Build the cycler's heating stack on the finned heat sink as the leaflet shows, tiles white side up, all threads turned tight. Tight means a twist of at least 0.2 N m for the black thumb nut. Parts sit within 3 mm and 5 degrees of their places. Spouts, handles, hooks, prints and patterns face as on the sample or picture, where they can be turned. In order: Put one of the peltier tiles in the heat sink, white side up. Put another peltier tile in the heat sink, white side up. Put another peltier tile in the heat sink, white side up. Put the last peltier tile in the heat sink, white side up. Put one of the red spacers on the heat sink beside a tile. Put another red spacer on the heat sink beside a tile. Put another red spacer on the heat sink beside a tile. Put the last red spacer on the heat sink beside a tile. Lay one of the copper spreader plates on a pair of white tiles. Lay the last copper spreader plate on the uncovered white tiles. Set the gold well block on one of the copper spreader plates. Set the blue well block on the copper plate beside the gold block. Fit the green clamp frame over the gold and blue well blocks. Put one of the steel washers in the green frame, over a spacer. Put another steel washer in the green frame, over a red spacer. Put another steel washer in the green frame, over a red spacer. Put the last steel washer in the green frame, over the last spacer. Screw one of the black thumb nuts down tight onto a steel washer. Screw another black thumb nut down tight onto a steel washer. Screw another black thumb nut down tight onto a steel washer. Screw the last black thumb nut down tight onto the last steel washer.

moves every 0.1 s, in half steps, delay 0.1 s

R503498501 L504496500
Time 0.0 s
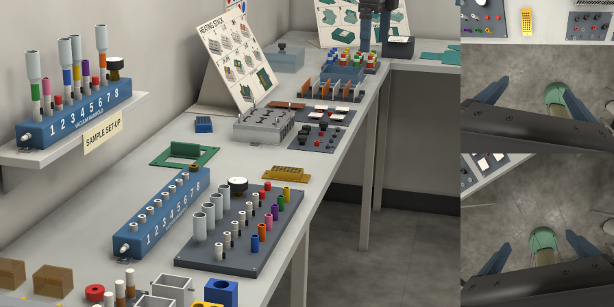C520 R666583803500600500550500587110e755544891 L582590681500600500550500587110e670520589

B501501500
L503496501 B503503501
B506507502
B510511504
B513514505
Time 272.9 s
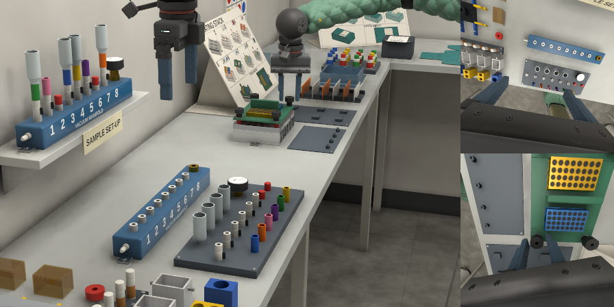C520 R542649779500600500402500482034e642580856 L478590584500600500530500595110e583520514

R503496501500392500500
R503496501500394500500e489498497
R503500501500392500500
R503498501500390500500
R504500503500394500500e495502498
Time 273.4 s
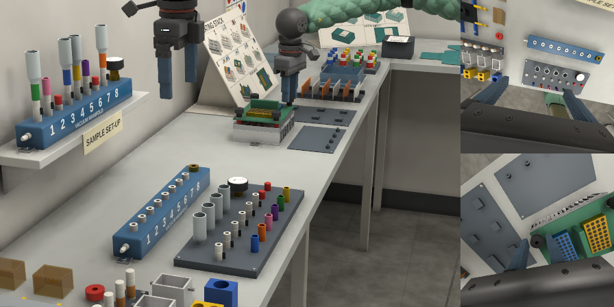C520 R542649779500600500464500407034e641580856 L478590584500600500530500595110e583519514

R501496502498390501500
R503496501500390500500
R503496501500392500500e489500497
R503500501500392500500
R503498501500390500500e492496498
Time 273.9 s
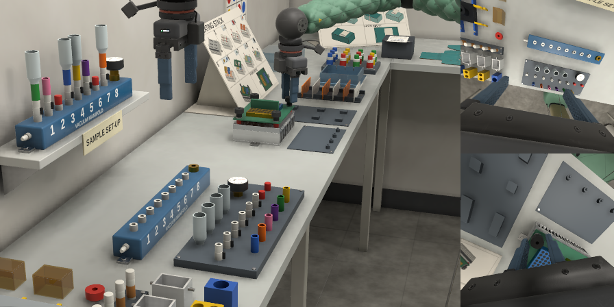C520 R542649779500600500562500422034e641580856 L478589584500600500530500595110e583519514

R503500501500392500500
R501496502500392500500
R503496501498392501500e495502498
R504498503498394501500
R504498503500390500500
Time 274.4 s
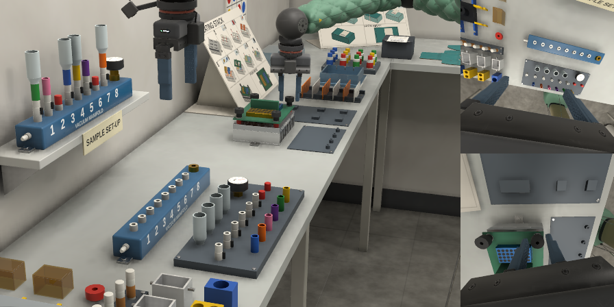C520 R542649779500600500599500512034e642580856 L478590584500600500530500595110e583521514

R503498501500390500500e485502494
R502498499500390500500
R503498501500392500500e492498498
R503500501500390500500
R501496502500390500500
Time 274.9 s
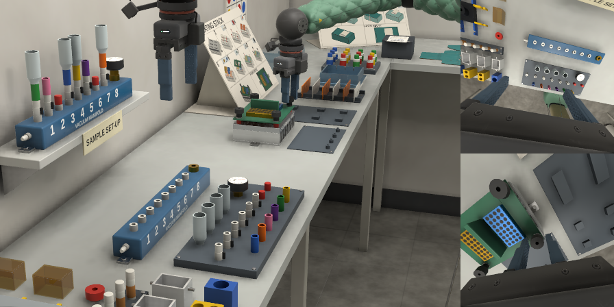C520 R542649779500600500540500592034e642580856 L478590584500600500530500595110e583521514

R503496501500392500500e489498497
R504498503500394500500
R503498501501408502481
R503500501500482500500
R501496502500564500500e492500498
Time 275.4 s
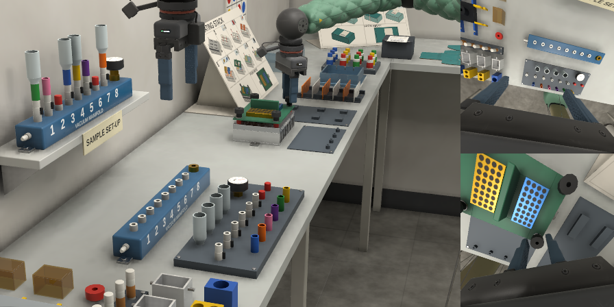C520 R542649779500600500468500595024e642580856 L478590584500600500530500595110e583519514

R501498502500598500500
R501498502500608500500e492498498
R501496502501606502500
R501496502501610502500
R501496502500608500500
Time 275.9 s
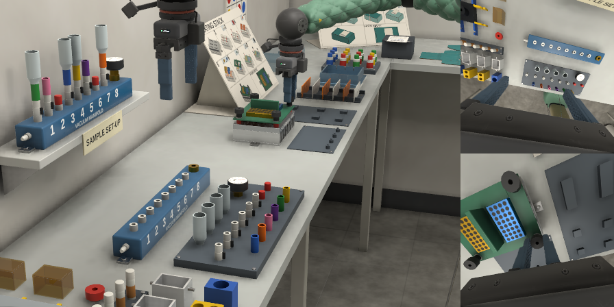C520 R542649779500600500560500580023e642580856 L478590584500600500530500595110e583520514

R501496502500606500500e489500497
R501496502501608502500
R501496502501606502500
R501496502500606500500e488502495
R501496502500604500500
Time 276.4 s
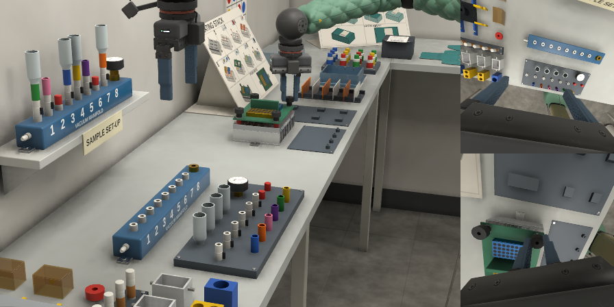C520 R542649779500600500600500492023e641580856 L478590584500600500530500595110e583519514

R501496502501606502500
R501498502501606502500e492500498
R503496501501606502500
R503496501501606502500
R503496501500606500500e492502498
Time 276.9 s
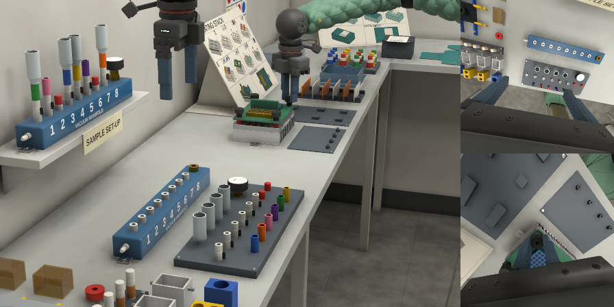C520 R542649779500600500547500412023e642581856 L478590584500600500530500595110e583520514

R503496501500608500500
R503498501500606500500e492500498
R503498501500604500500
R503498501500590500500
R503498501500578500500
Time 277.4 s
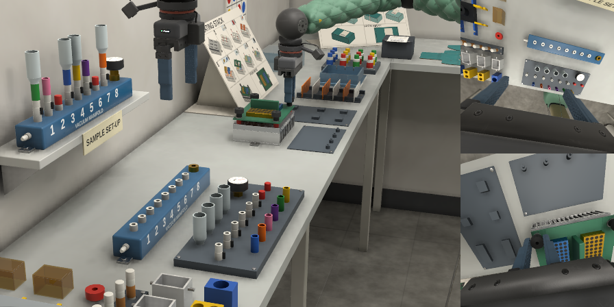C520 R542649779500600500457500410025e642580856 L478590584500600500530500595110e583520514

R503498501500568500500e492500498
R503498501500562500500
R503498501500540500500
hold
R501498502500502500500
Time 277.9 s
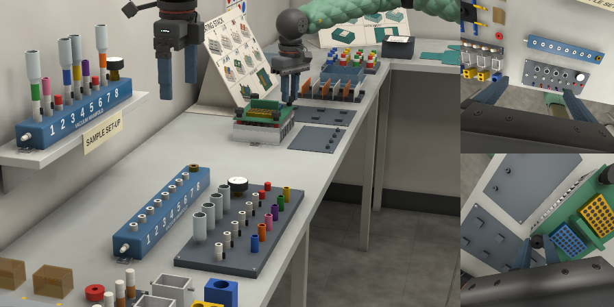C520 R542649779500600500423500436024e642580856 L478590584500600500530500595110e583521514

hold
R501498502500504500500
R501498502500524500500
R503498501501546502500
R503498501501554502500
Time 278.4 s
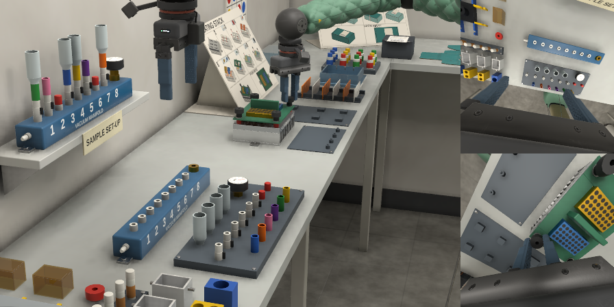C520 R542649779500600500413500450024e642581856 L478590584500600500530500595110e583521514

R503496501498556501500
R503496501498536501500
R503498501500514500500
hold
hold
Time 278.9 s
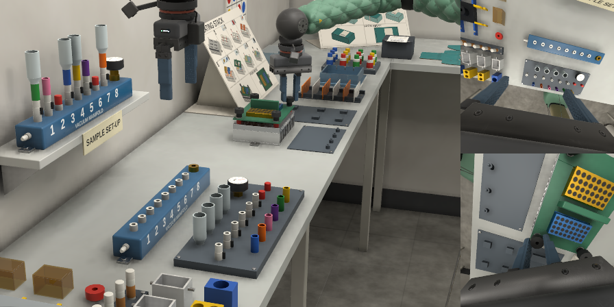C520 R542649779500600500403500474025e642581856 L478590584500600500530500595110e583521514

R503498501500526500500e492496498
R503498501500550500500
R503498501500558500500
R501498502500556500500
R501498502500534500500
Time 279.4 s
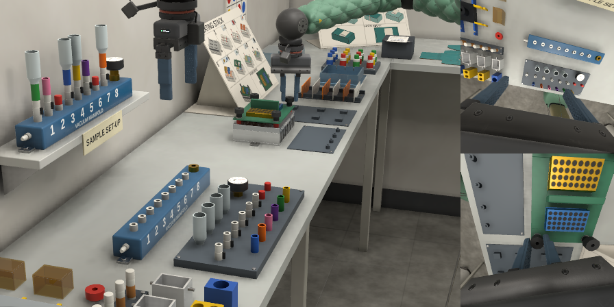C520 R542649779500600500401500513024e642581856 L478590584500600500530500595110e584521514

hold
hold
R503496501498514501500
R503496501498528501500e491496496
R503496501500534500500
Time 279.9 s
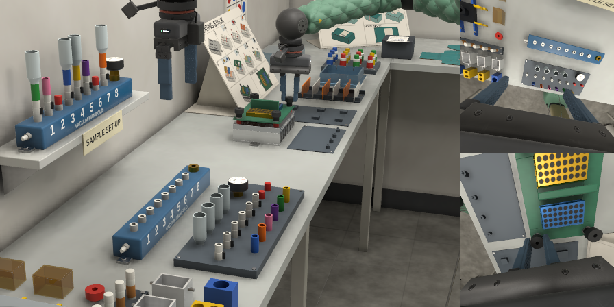C520 R542649779500600500404500526024e642581856 L478590584500600500530500595110e583521514

R503496501500532500500
R501498502500522500500
hold
hold
hold
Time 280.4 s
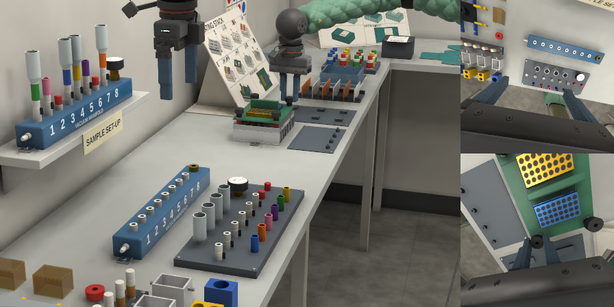C520 R542649779500600500408500540024e641580856 L478590584500600500530500595110e583521514

R503498501501502502510
hold
hold
hold
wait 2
R501490502
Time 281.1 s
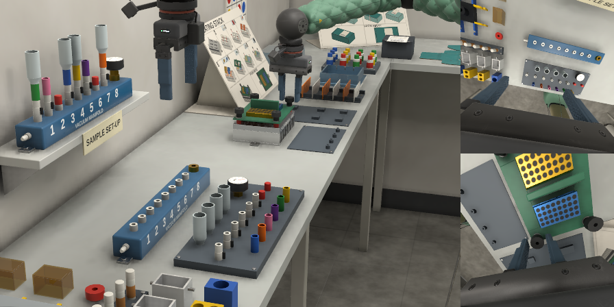C520 R542649779500600500409500541034e642580856 L478590584500600500530500595110e583521514

R501480502
R499466498500496500540
R493454492500488500540
R486450487498478501540
R480456484500472500540
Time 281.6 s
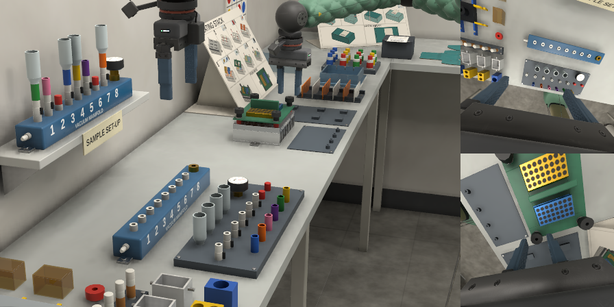C520 R540641778500600500406500535060e640577855 L478590584500600500530500595110e583521514

R476462481500468500540
R474464478500464500500
R475470479500466500500e457484480
R477472478500466500500
R476472481500464500500
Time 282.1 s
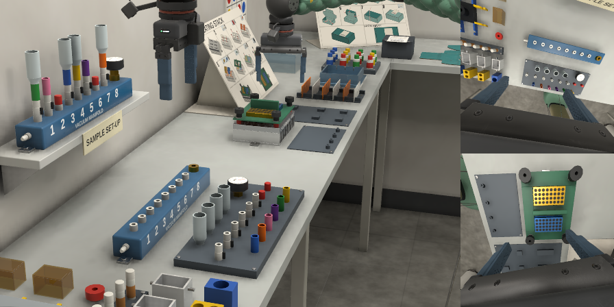C520 R533632772500600500400500504110e631573851 L478590584500600500530500595110e583521514

R475476479500466500500
R478480480500468500500
R479482482498470501500
R482486485498474501500
R487492489501478502500
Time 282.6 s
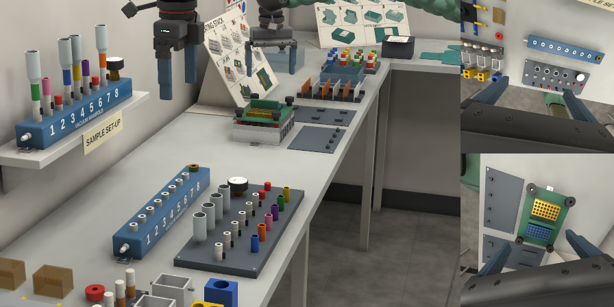C520 R526627767500600500404500473110e623572847 L478590584500600500530500595110e584521514

R492496493501486502500
R495500496500492500500
R499502498500496500500
hold
hold
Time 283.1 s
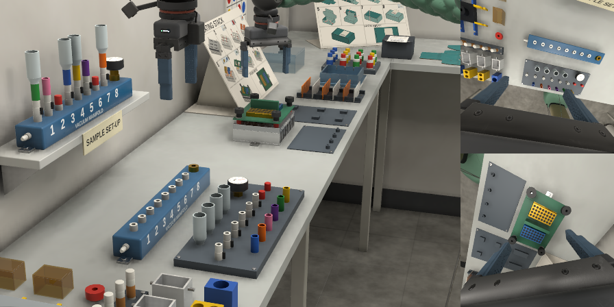C520 R524627765500600500407500463110e621572846 L478590584500600500530500595110e584521514

hold
hold
hold
hold
hold
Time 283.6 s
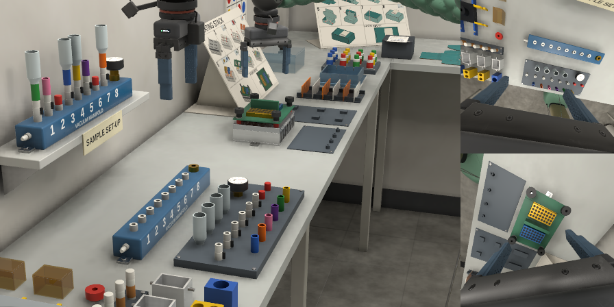C520 R524627765500600500407500463110e621572846 L478590584500600500530500595110e584521514

hold
hold
hold
hold
hold
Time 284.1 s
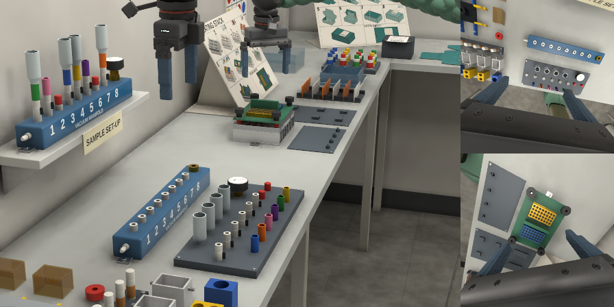C520 R524627765500600500407500463110e621572846 L478590584500600500530500595110e584521514

done
